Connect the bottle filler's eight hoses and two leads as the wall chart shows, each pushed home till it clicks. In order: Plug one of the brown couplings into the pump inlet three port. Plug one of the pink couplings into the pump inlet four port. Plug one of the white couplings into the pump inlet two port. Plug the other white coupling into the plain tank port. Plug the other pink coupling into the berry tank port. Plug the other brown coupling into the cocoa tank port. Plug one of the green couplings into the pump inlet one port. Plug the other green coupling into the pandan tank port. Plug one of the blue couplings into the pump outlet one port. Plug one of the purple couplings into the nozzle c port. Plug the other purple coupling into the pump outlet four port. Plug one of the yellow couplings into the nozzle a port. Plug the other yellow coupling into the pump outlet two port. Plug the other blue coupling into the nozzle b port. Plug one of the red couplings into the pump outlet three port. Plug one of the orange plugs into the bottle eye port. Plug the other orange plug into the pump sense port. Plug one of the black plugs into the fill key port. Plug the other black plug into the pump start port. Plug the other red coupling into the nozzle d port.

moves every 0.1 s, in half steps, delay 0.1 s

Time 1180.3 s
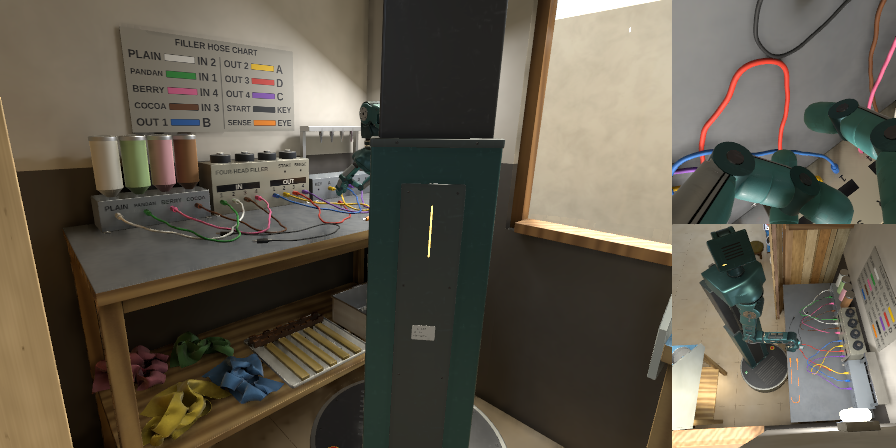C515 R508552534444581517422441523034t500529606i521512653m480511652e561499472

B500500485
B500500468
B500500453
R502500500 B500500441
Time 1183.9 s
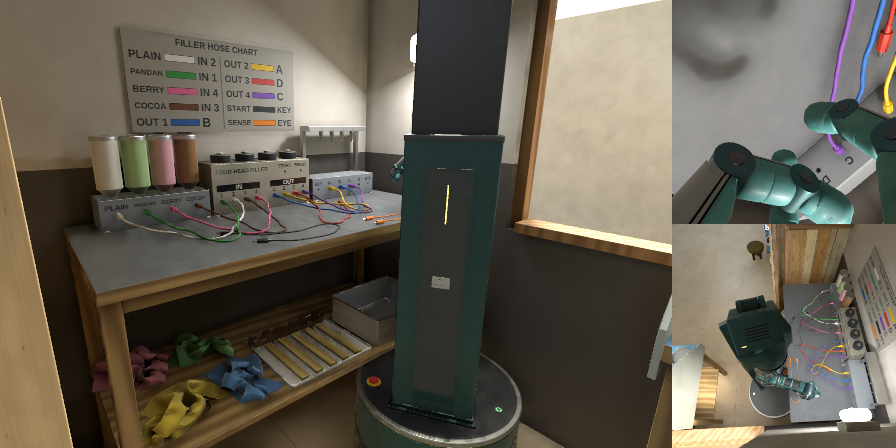C515 R558552601448581527428441538034t500529606i521512653m480511652e597499530

R500500500 B500500577
B500500576
B500500573
B500500568
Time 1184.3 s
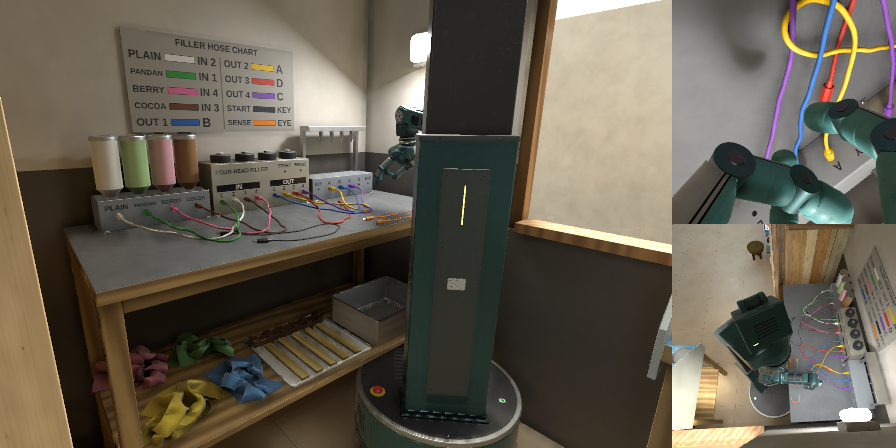C515 R541552593443581515422441521034t500529606i521512653m480511652e596499533

B501500560
B501500551
B500500541
B500500531
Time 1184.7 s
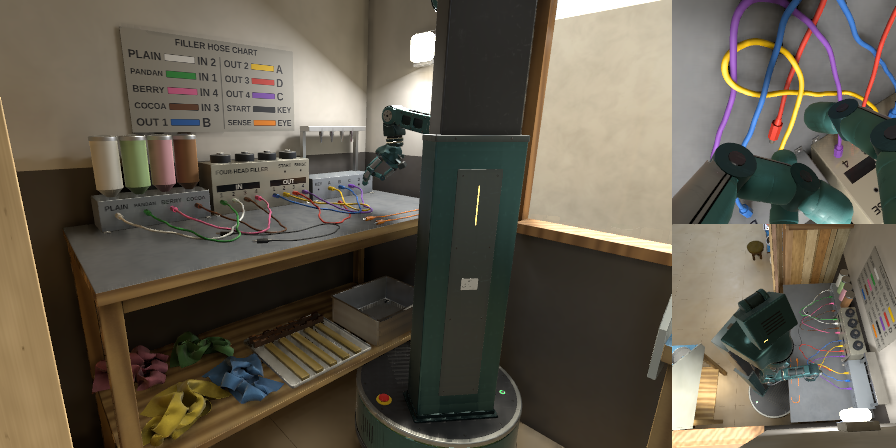C515 R529552584442581504419441506034t500529606i521512653m480511652e594499535

B500500518
hold
R502500502
hold
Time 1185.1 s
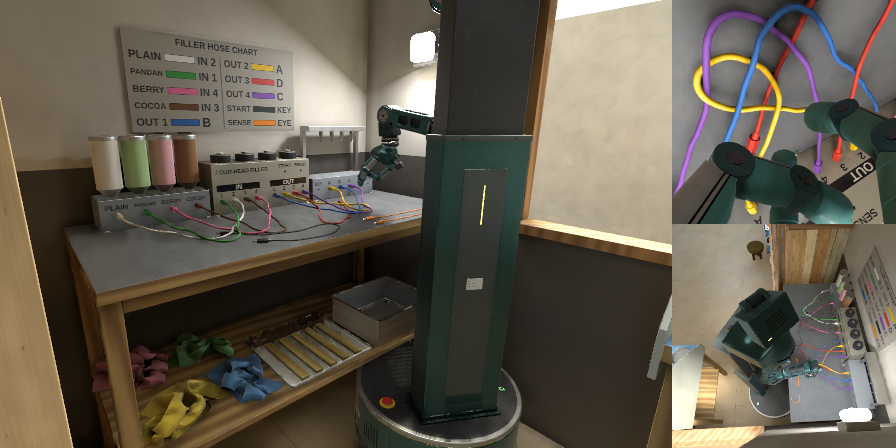C515 R526552580441581500419441500034t500529606i521512653m480511652e594499535

hold
hold
hold
R503506476500486496500
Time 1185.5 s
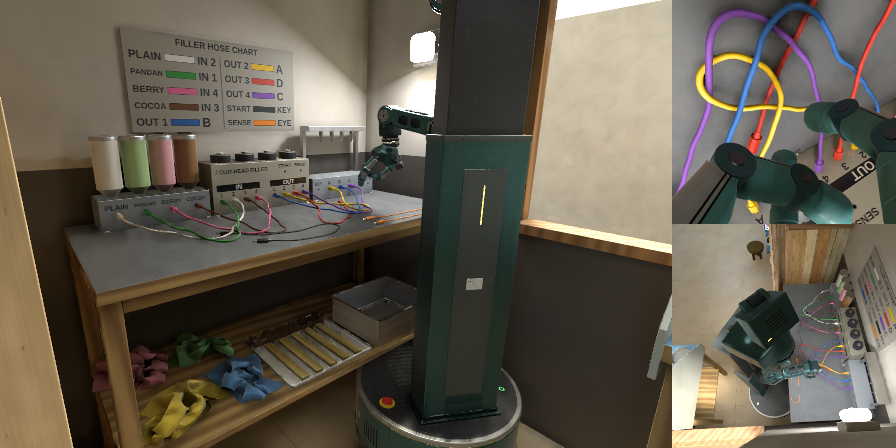C515 R526552580441581500419441501034t500529606i521512653m480511652e594499535

R506514450500468492500
R507522426502452488500
R507526410505442484500
R508528402505438484500
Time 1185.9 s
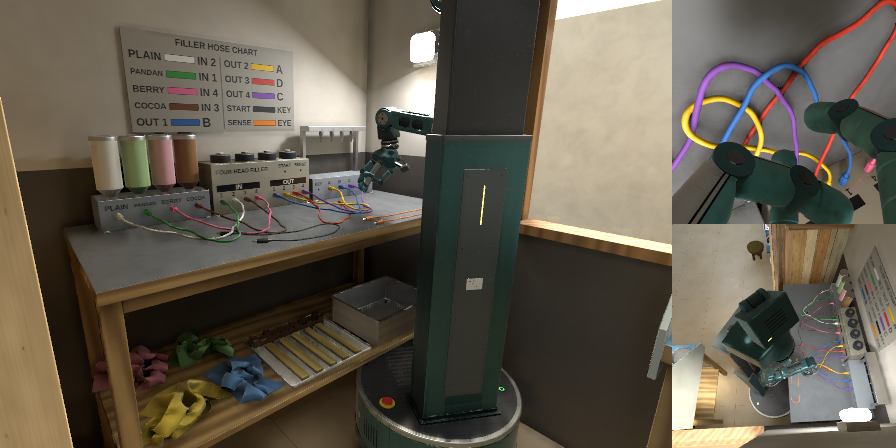C515 R528556568449585487418447478034t500529606i521512653m480511652e597499535

R505526406505442486500
R505522426504454490500
R502514448504468494500
R501508472502482496500
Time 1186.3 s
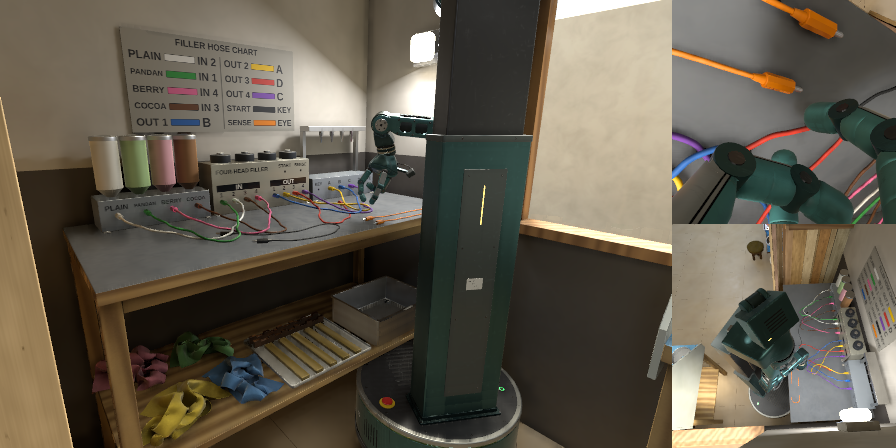C515 R529561549465590474428457445034t500529606i521512653m480511652e601499542

hold
hold
hold
R504516506500502500500
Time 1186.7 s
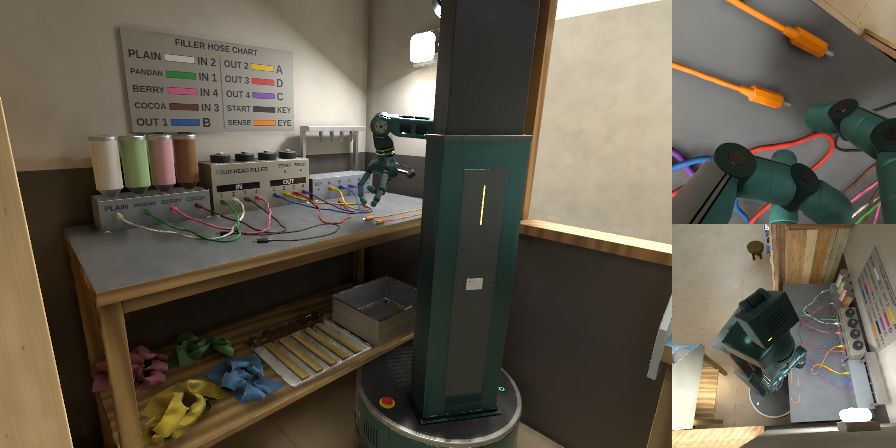C515 R530562547468591473431458441034t500529606i521512653m480511652e601499544

R510532510500504500500
R512540510500504500500
R508540506
R504536504500502500500
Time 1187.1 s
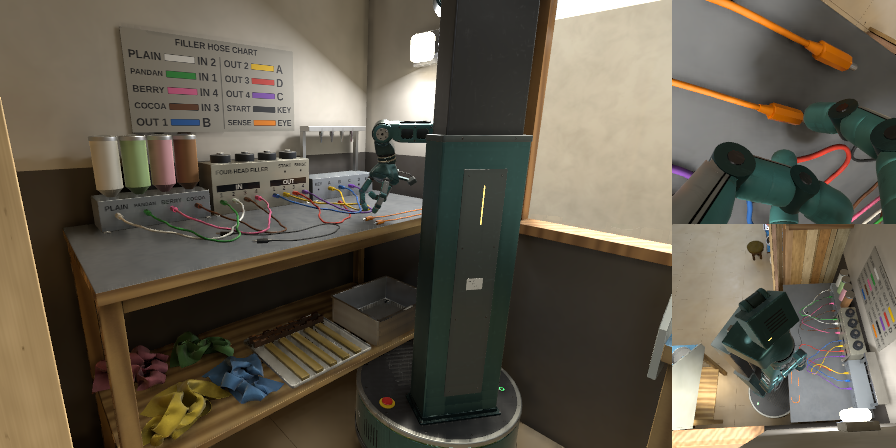C515 R531569549467591473430458443034t500529606i521512653m480511652e602498543

R500528502
R500516500
hold
hold
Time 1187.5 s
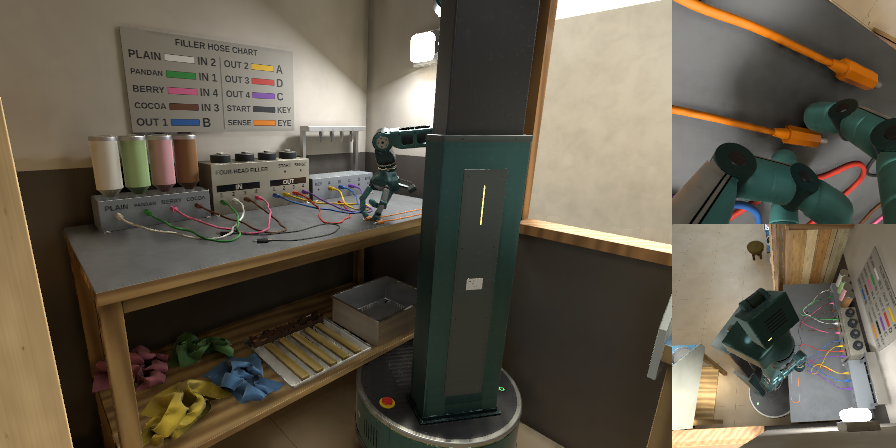C515 R531574549467591473429458443034t500529606i521512653m480511652e601499543

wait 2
Ri491495500m510494500
Ri478487489m522487488
Ri477487486m523487486
Ri478487484m522487483
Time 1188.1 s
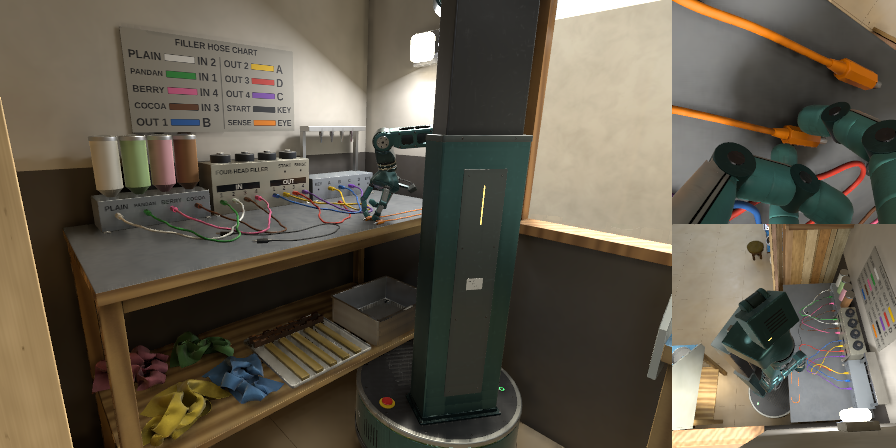C515 R531574549467591473429458443021t500529606i513508652m489507651e601499543

Ri478487483m521488483
hold
hold
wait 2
R500476500498500502500
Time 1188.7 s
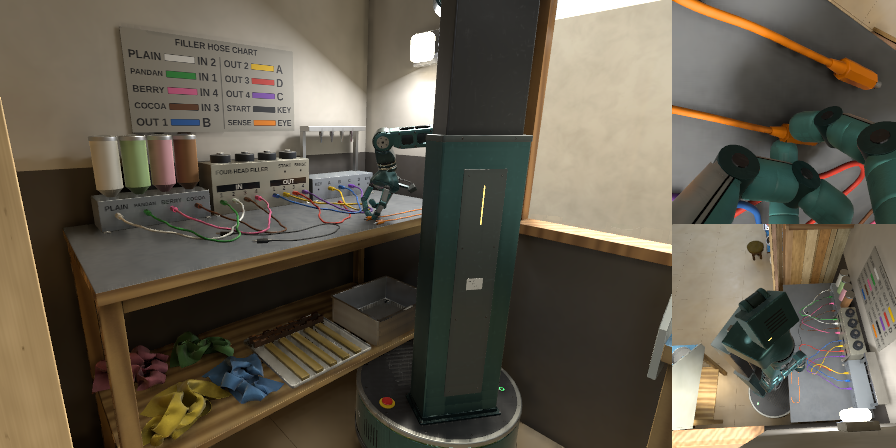C515 R531574549467591473429458443019t500529606i511507650m490506649e601499543

R500450504496502504500
R501436522496510506500
R504436544496520508500
R503452570494532510500
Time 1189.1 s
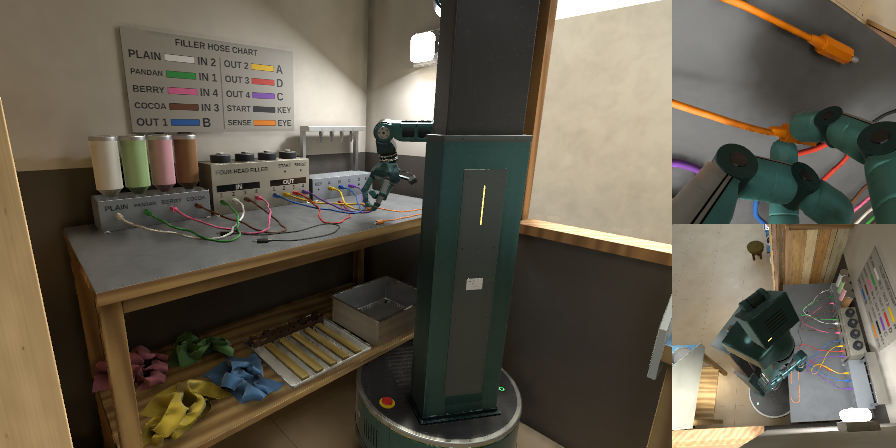C515 R531565551464589473429455447019t500529606i511507650m490506649e603498541

R503470592494542510500
R504478602496548510500
R504480602498550510500
R506482602500550508500
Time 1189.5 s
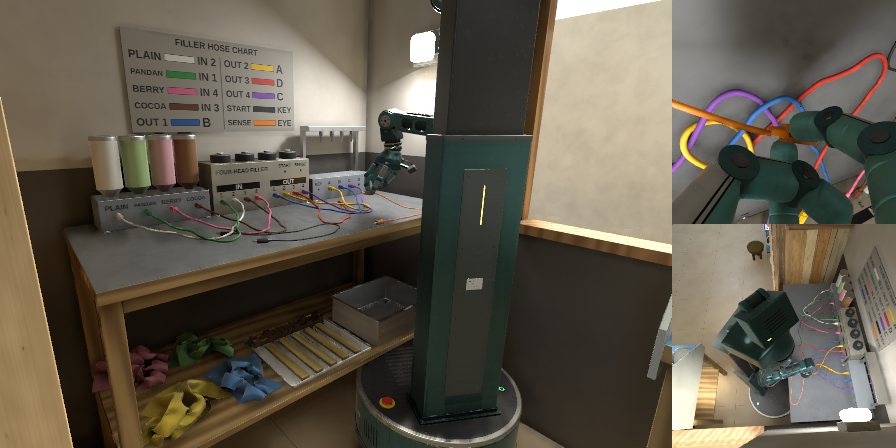C515 R532556570450585481420447471019t500529606i511507650m490506649e598498533

R510484602500552506500
R512488601500556506500
R516492601500558504500
R518494599502558502500
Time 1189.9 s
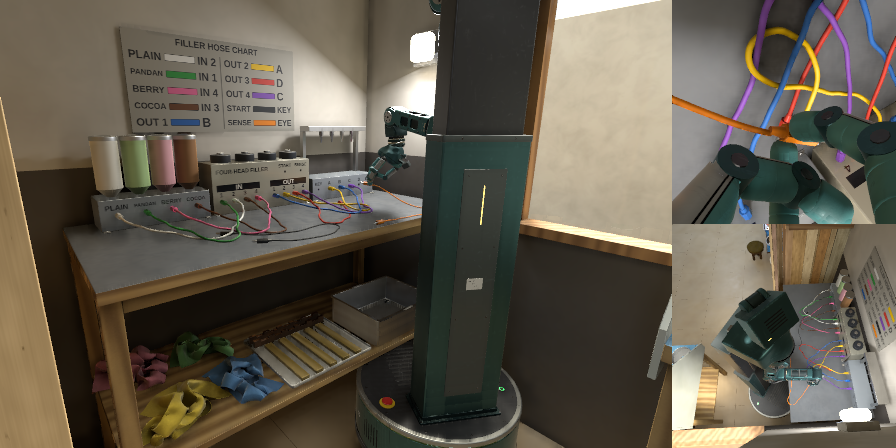C515 R534553592442581502419442504019t500529606i511507650m490506649e588500536

R518496599502558500500
R520498599500560500500
R522500599500562500500
R526502597500564498500
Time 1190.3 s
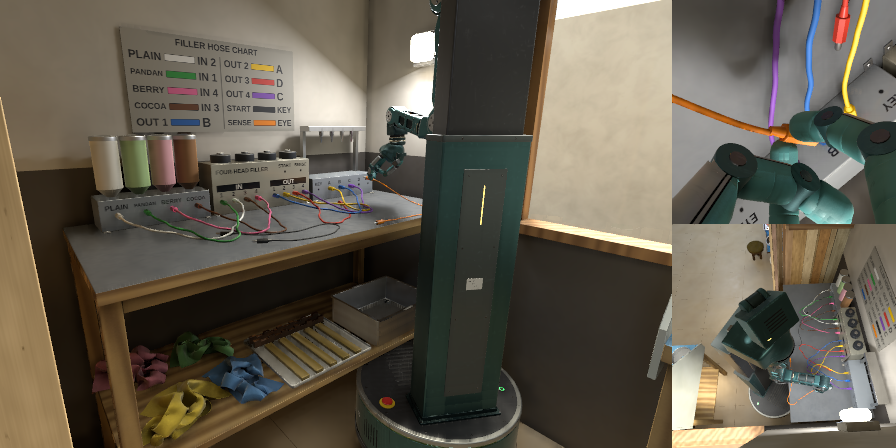C515 R538552615447581527429441538019t500529606i511507650m490506649e582501546

R530506595498566496500
R537510593494568494500
R541512592492570494500
R545514590490572494500
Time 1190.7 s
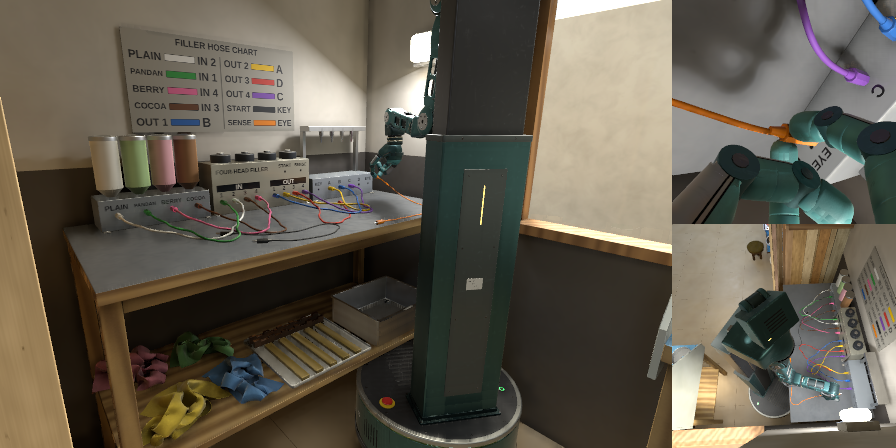C515 R545553636468583547455444569019t500529606i511507650m490506649e577500559

R545518584488566496500
R526516565492532494500
R503514540494492492500
R487512522498468490500
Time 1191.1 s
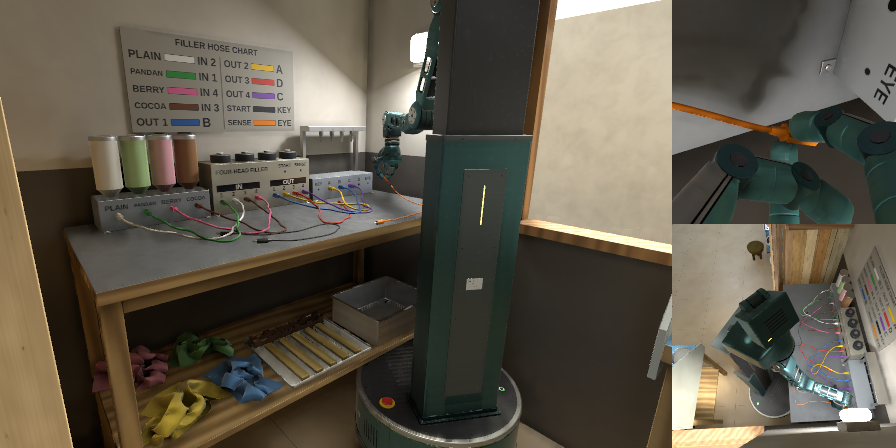C515 R554557654492587549485450586019t500529606i511507650m490506649e573495577

R482510511500458490500
R478510507500456490500
R478510507502456492500
R480510507502460492500
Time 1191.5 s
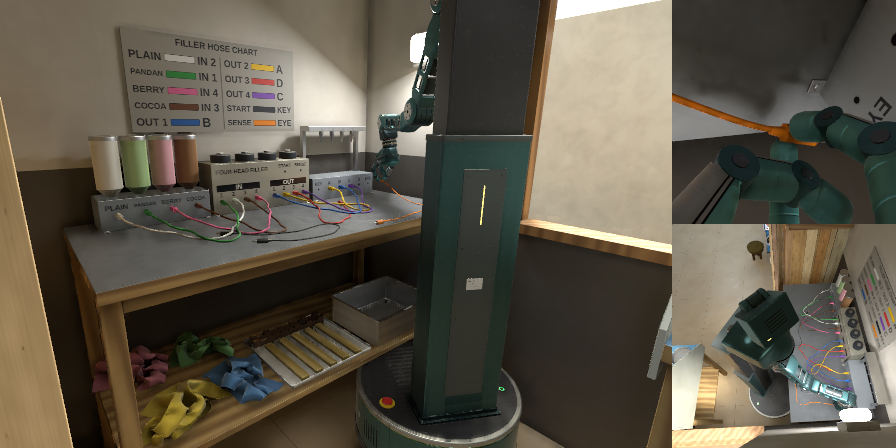C515 R551560658486588545459453578019t500529606i511507650m490506649e571492583

R484508505502468494500
R490504504502482496500
hold
hold
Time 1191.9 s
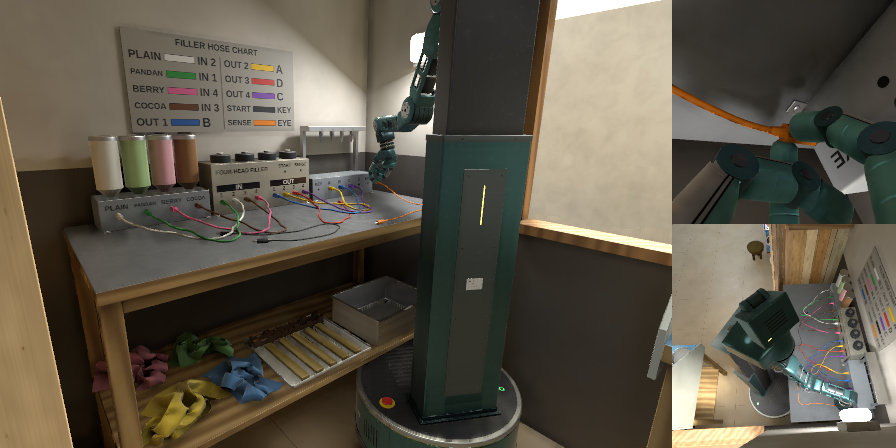C515 R547562659479588542440454565019t500529606i511507650m490506649e569491584

R500500500500500500500
R500500500
hold
R498504506498500498500
R494508510496498498500
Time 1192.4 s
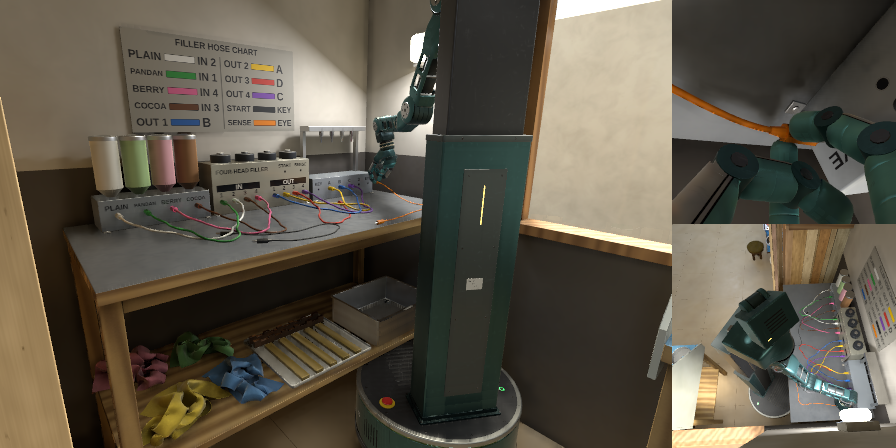C515 R547561659479588542439455565019t500529606i511507650m490506649e569491584

R492510512494496496500
R492512510494498496500
R494506510
R496500508
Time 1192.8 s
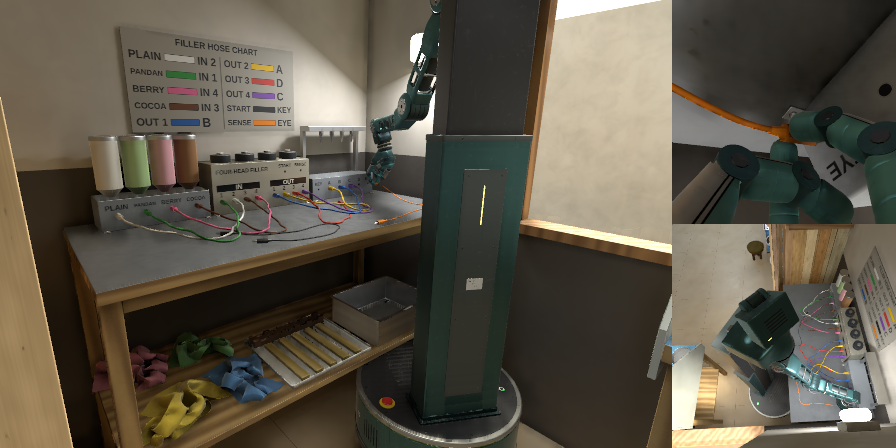C515 R545564661481590539437459566019t500529606i511507650m490506649e566487590

R496498506
R494500504
R494500506
R496500506
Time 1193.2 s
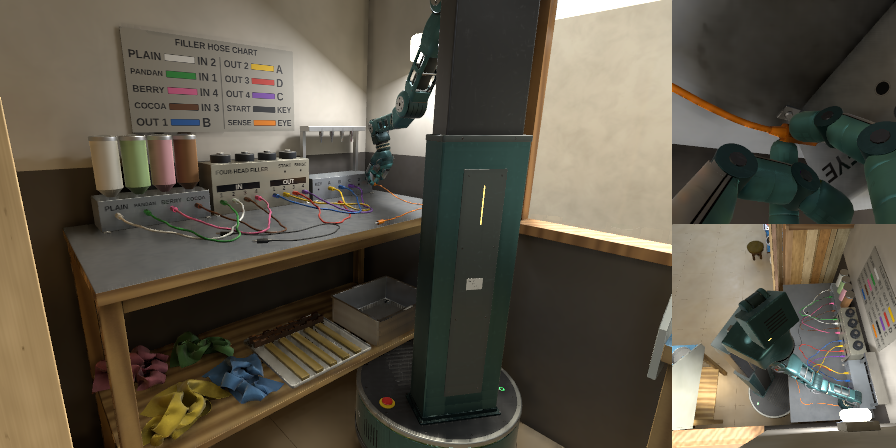C515 R544564662481590539437459566019t500529606i511507650m490506649e565485592

R498500506494498508500
R498500508490498512500
R496498506498500504500
R494498504508500492500
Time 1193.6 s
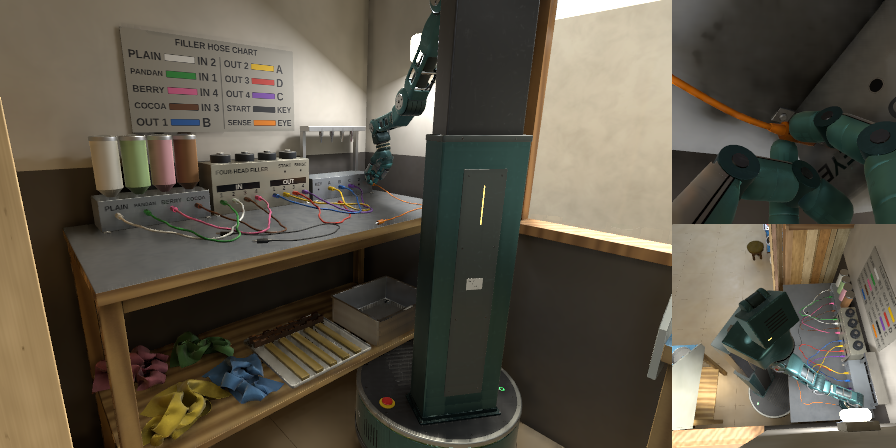C515 R544564663477591535438459567019t500529606i511507650m490506649e566483596

R494498502508500490500
R496498504
hold
hold
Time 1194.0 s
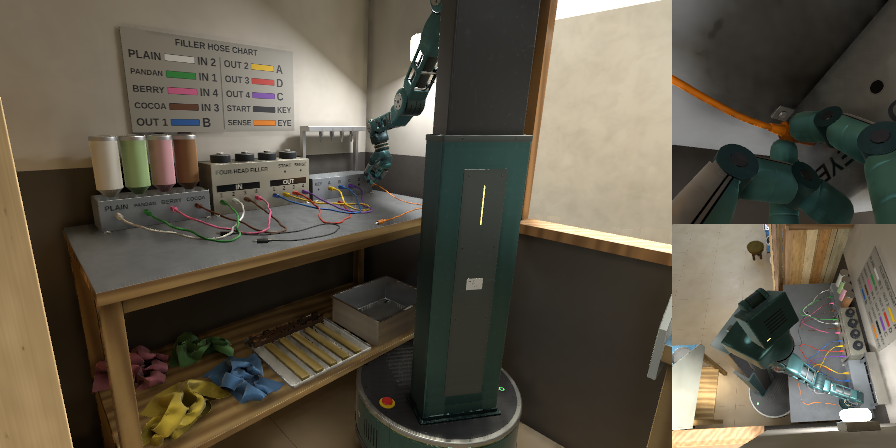C515 R543564664481591538437460566019t500529606i511507650m490506649e564483595

R496498510496500510500
R494498512491500514500
R490498512506500494500
R488498508521500477500
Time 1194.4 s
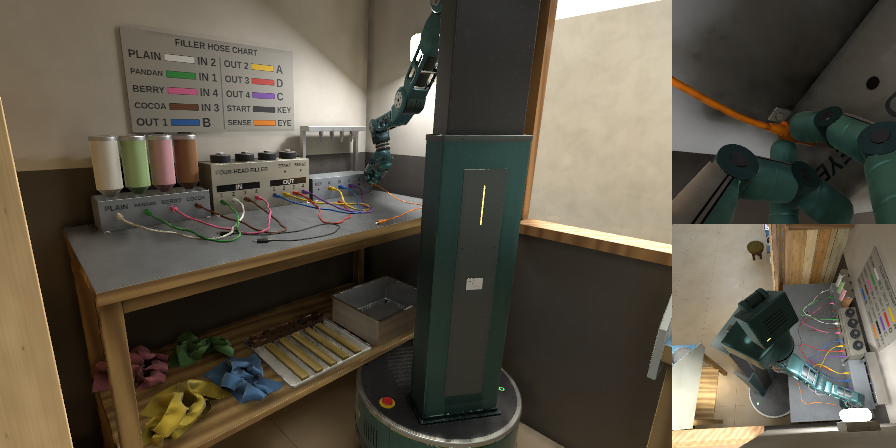C515 R543564664477591534439459567019t500529606i511507650m490506649e565481598

R490496508513500486500
R496498508498500506500
R502500502494500512500
R506502496
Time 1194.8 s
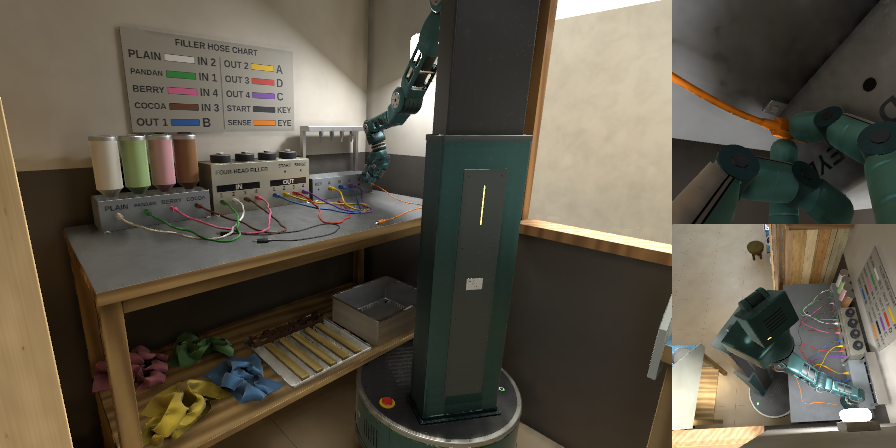C515 R542564665483590540436459565019t500529606i511507650m490506649e563482596

R506502494
hold
hold
hold
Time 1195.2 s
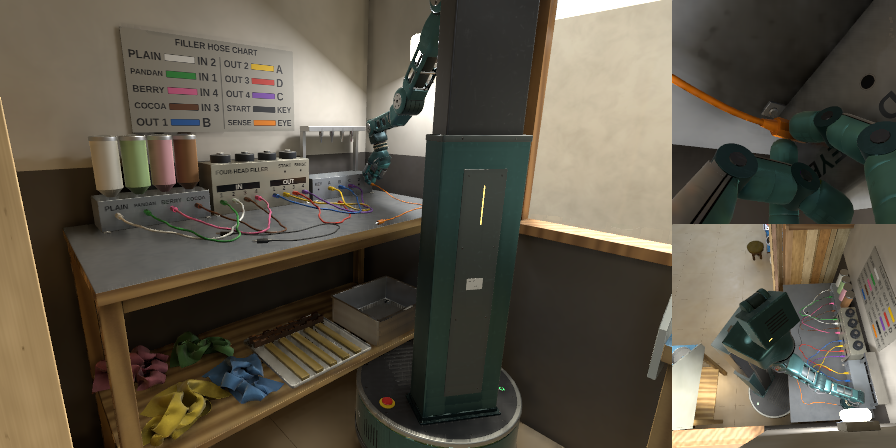C515 R542564665480590539437458565019t500529606i511507650m490506649e564483595

Ri495497495m504498495
Ri511507498m489507498
hold
Ri512507499m488507499
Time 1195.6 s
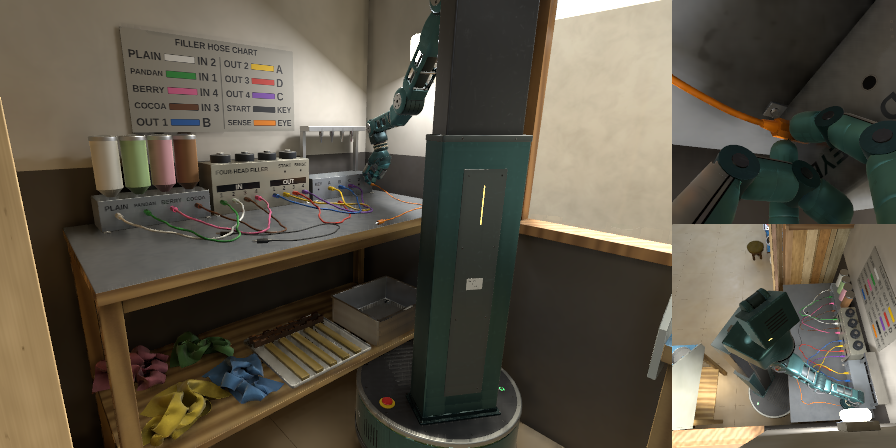C515 R542564665481590539437458565020t500529606i512507648m490506647e564483595

Ri506504502m492505503
Ri501500504m497501505
Ri498499504m501500505
hold
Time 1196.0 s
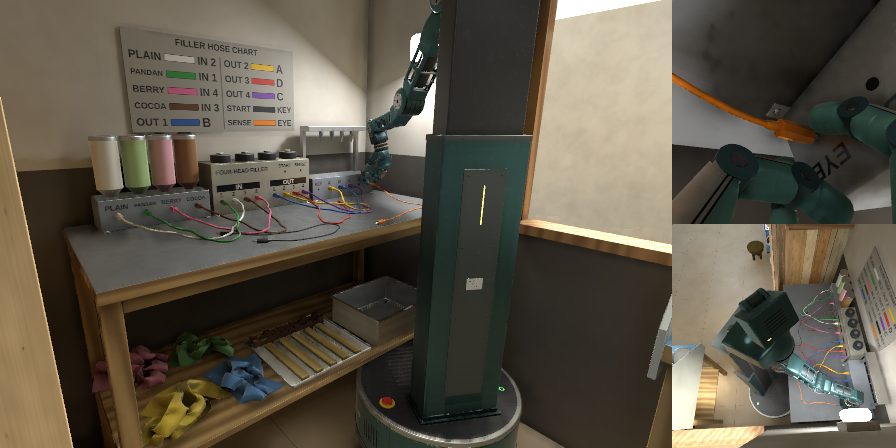C515 R543564664481590539437458565039t500529606i523513650m477513649e564483595

Ri498499501m502499501
Rm501499501
hold
hold
R506504492500502500500
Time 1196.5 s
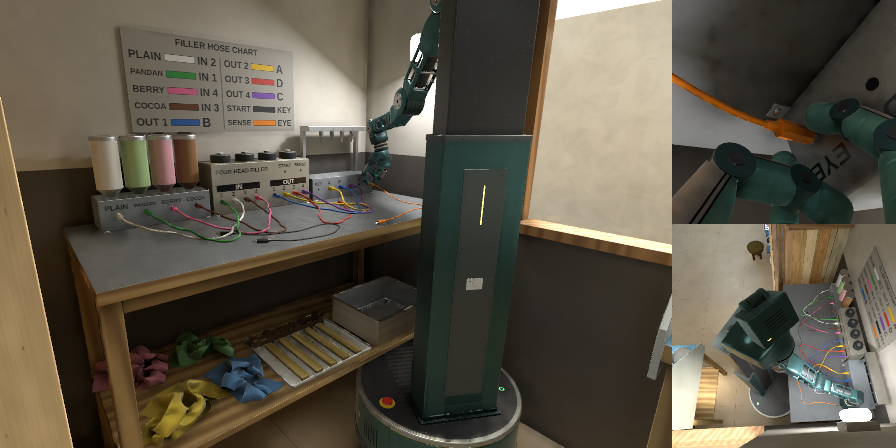C515 R543564664481590539437458565035t500529606i521512652m479512652e564483595

R513508482
R515510479500504500500
R513508480
R508506488
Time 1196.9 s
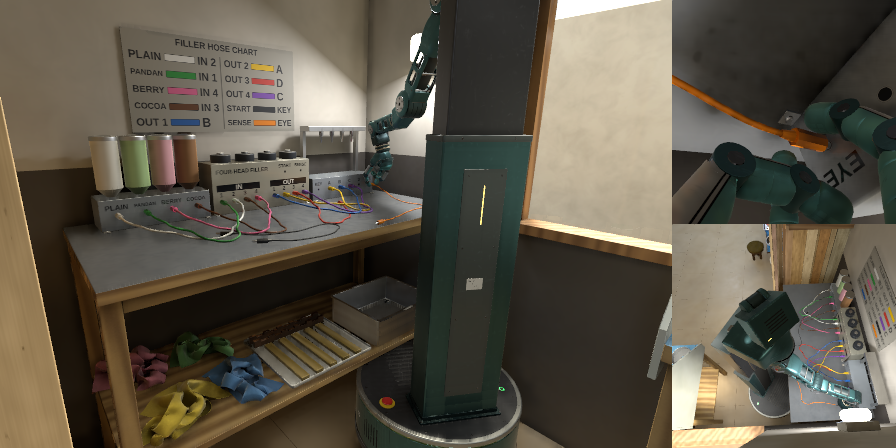C515 R545565662482590539438458566035t500529606i521512652m479512653e566486592

hold
hold
hold
Ri491495500m508495500
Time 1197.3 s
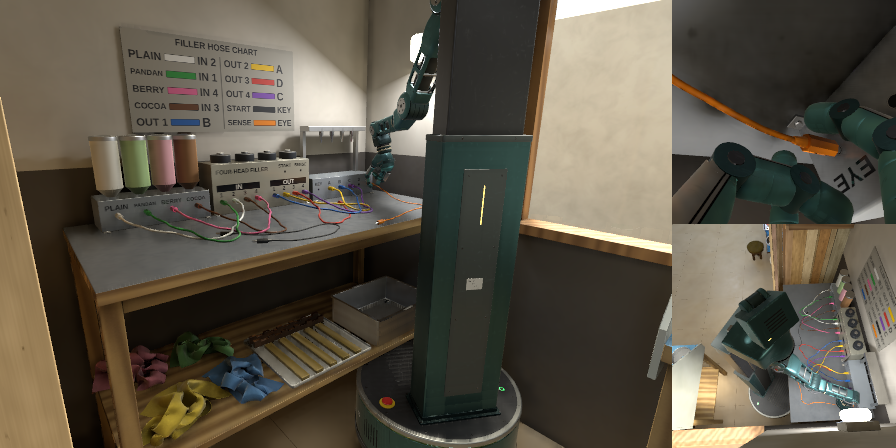C515 R546566660482590539438458567035t500529606i521512652m479512653e566487590

Ri481489493m520489492
Ri480489492m520488491
Ri483490491m517490491
Ri482490489m518490489
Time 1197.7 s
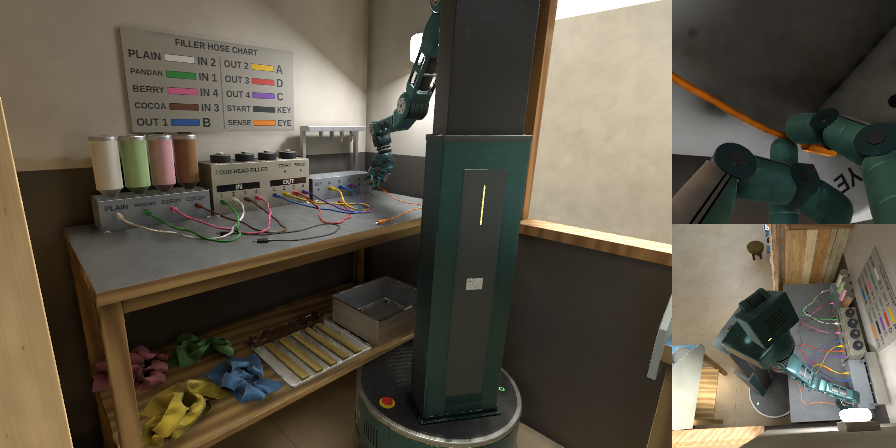C515 R546566660482590539438458567015t500529606i508505649m492505649e566487590

Ri480489486m520489486
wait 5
R502500498
hold
hold
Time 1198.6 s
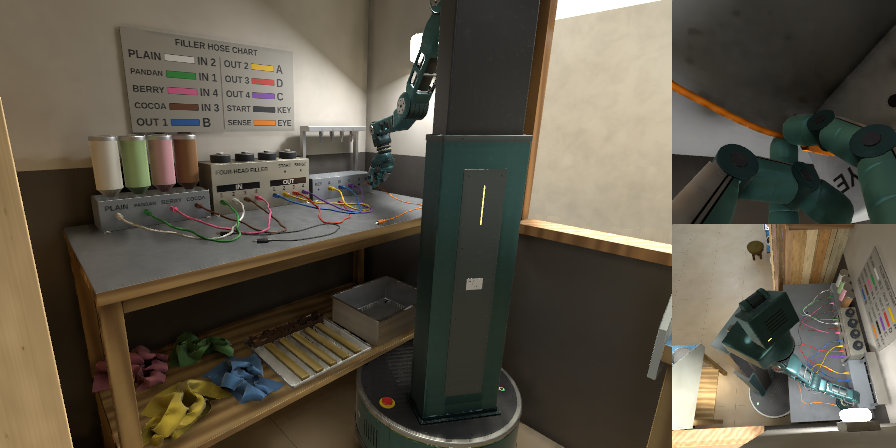C515 R546566660482590539438458567014t500529606i507504650m493504649e566487590

R496498510496500508500
R489494520492500512500
R483492525500500502500
R477492529510500492500
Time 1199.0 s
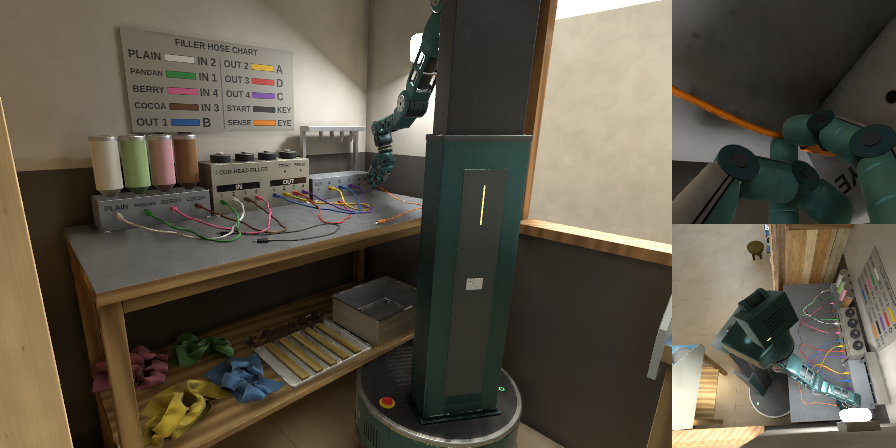C515 R545566661478591535440459569014t500529606i507504649m493504649e567485593

R471492531514500489500
R469490535514498491500
R467490539508498500500
R468488541500498512500
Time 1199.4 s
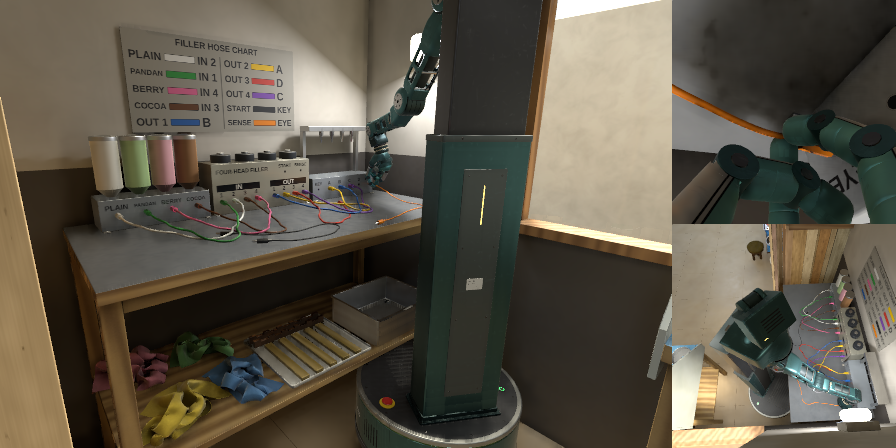C515 R545566662487591540437461567014t500529606i507504649m493504649e563484594

R470488543495498518500
R468488545497498516500
R466486543508498504500
R466486541518498495500
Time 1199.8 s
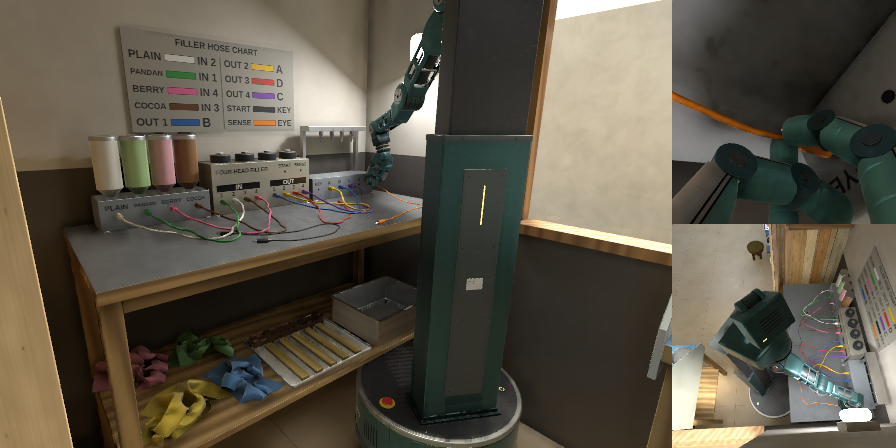C515 R544566662480592533439462570014t500529606i507504649m493504649e563479600

hold
R469488539510500504500
R479490531
R487492520
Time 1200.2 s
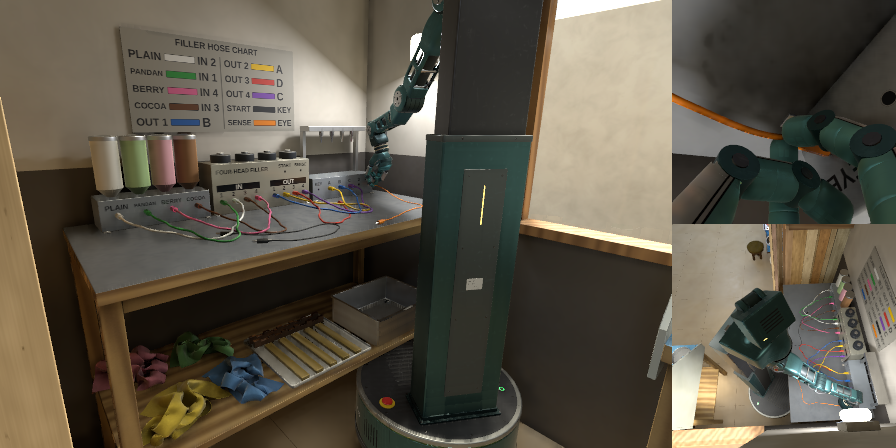C515 R544566662484591537439461569013t500529606i507504649m493504649e563481597

R492496512506498504500
R496498506504498502500
hold
R494500506
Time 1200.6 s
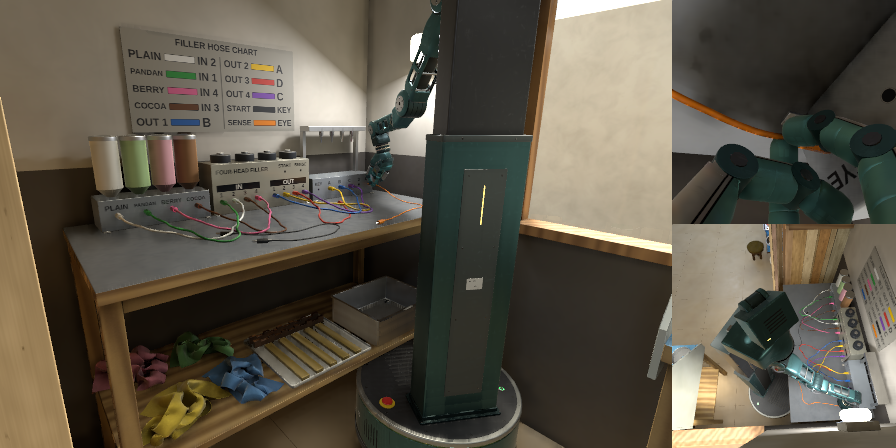C515 R545566662482590539438459567014t500529606i507504649m493504649e565485593

hold
R494498508
R492498510500500502500
R487498516496500508500
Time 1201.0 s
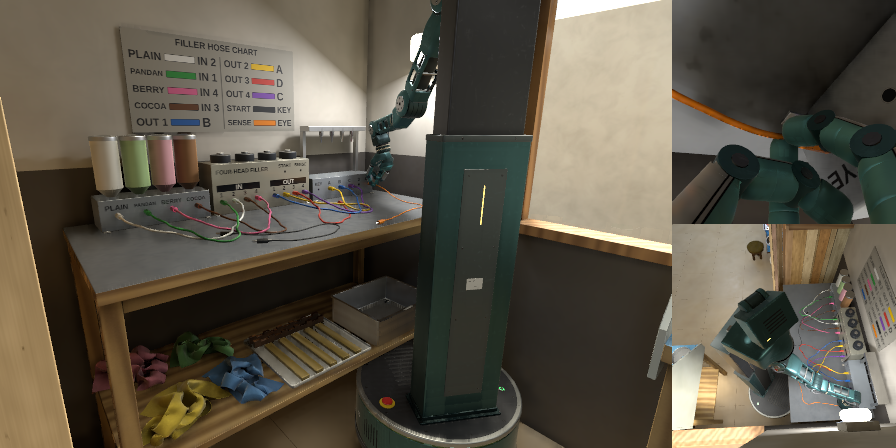C515 R545565662482590539439459567014t500529606i507504649m493504649e565485592

R483498523491500514500
R479494529500498504500
R473492531512498492500
R469492535519498485500
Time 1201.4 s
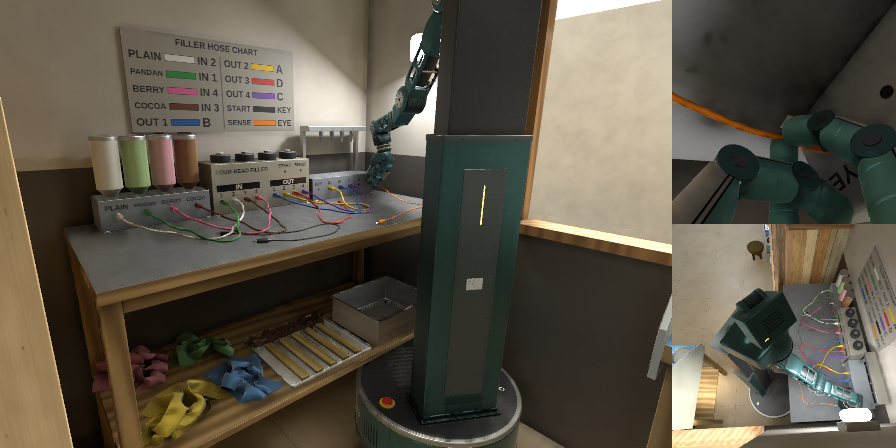C515 R544566662480591535439460569014t500529606i507504649m493504649e565482597

R467492539519498487500
R464490541510498500500
R466490545499500514500
R466492547493498522500
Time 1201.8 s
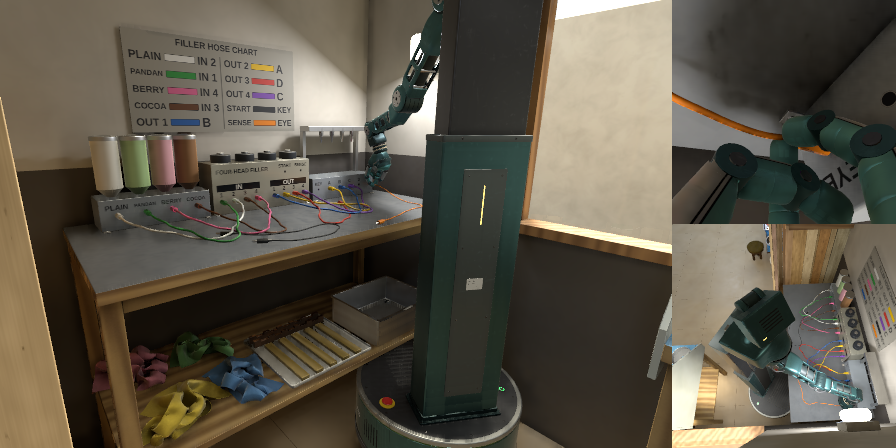C515 R544566663486591539437462568014t500529606i507504648m493504649e562482596

R466492545495498520500
R464492543508498504500
R462494541518498491500
hold
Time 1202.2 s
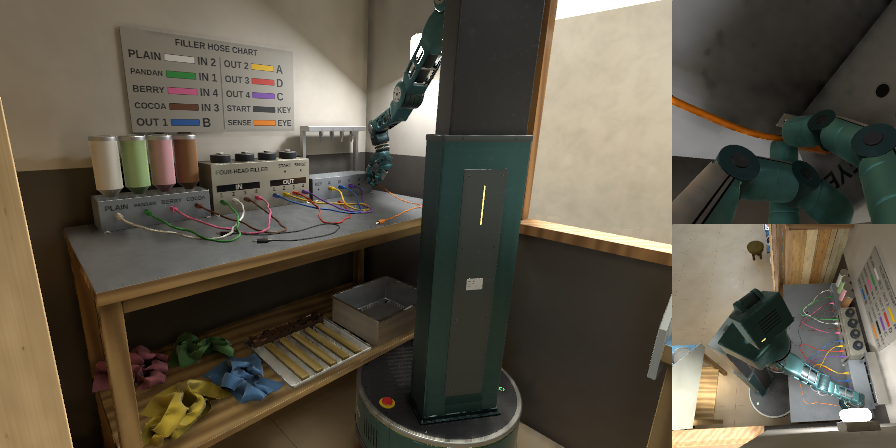C515 R544565663482592535439462569014t500529606i507504648m493504648e562478601

R466494541510498504500
R477496531506498508500
R485498519
R492500512
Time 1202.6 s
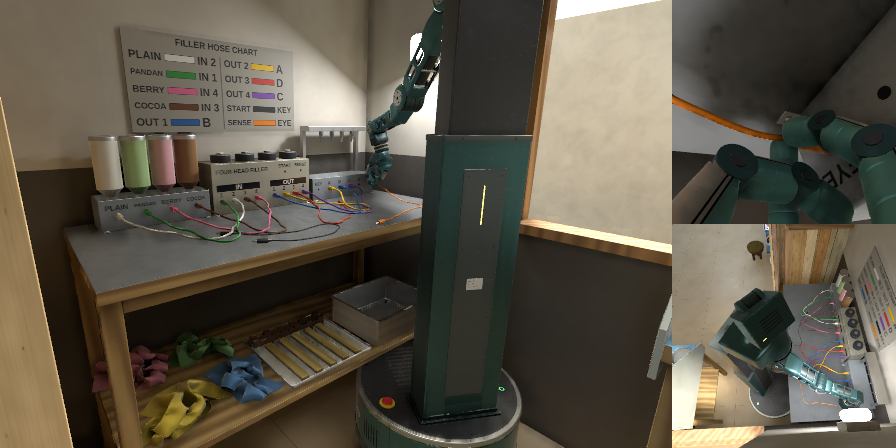C515 R544565663483591537438460568014t500529606i507504648m493504648e563481598

R496502504
R496502504
hold
R496502506
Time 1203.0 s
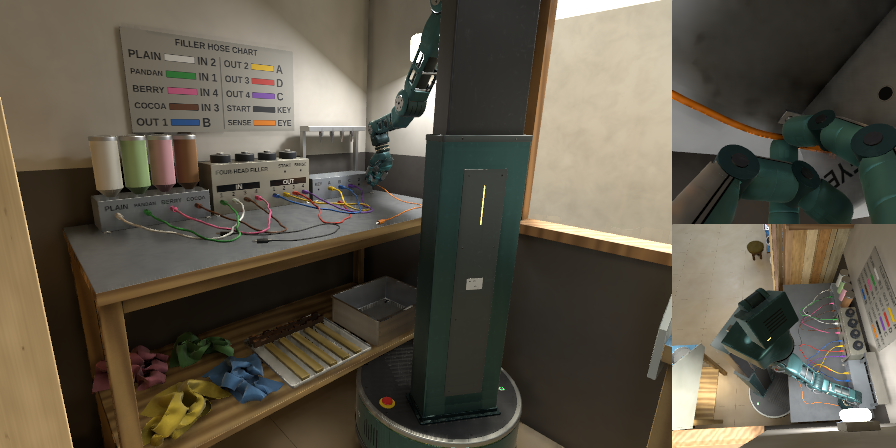C515 R544565662482590539438459567014t500529606i507504648m493504649e565485593

hold
Ri498499497m502499497
Ri511506499m489506499
R494500506i511506499m489507499
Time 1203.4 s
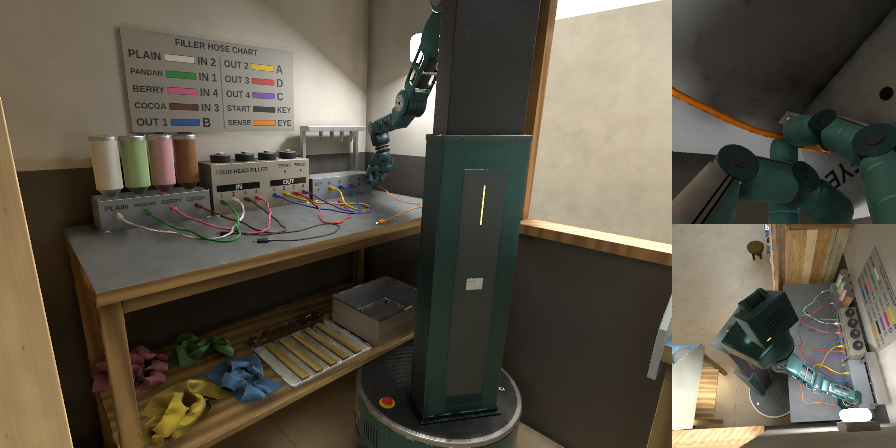C515 R544565662482590539438458567015t500529606i508505648m492505648e565485593

Ri511506498m489507498
R498500502i511507502m489507502
Ri505503504m495503504
Ri502501505m499501505
